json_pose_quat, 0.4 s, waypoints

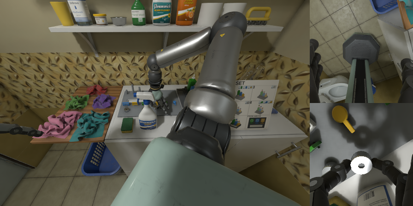R 342 -520 911, -1 -1 -100, -100 1 1, 28, tips 0 -24 144, 23 88 140, 0 22 146, -23 93 137. L 485 29 1132, 0 0 -100, 0 -100 0, 126, tips 0 76 145, 23 -74 147, 0 -74 147, -23 -74 147. Base. Head -61 42. Camera 95 -75 1407, 36 -64 -68, -87 -49 0
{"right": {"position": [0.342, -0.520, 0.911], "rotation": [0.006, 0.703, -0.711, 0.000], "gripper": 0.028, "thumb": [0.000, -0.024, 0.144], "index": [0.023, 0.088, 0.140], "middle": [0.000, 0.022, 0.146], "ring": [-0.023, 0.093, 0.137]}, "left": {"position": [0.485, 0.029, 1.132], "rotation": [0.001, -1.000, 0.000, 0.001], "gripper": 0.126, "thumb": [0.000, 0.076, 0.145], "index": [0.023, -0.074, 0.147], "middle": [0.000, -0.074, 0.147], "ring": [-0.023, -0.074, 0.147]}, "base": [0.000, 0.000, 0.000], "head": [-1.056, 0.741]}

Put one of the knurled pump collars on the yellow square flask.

{"right": {"position": [0.328, -0.535, 0.954], "rotation": [0.004, 0.598, -0.801, -0.004], "gripper": 0.013, "thumb": [0.000, -0.008, 0.139], "index": [0.023, 0.090, 0.139], "middle": [0.000, -0.002, 0.137], "ring": [-0.023, 0.080, 0.144]}, "left": {"rotation": [0.001, -1.000, 0.000, 0.000]}}
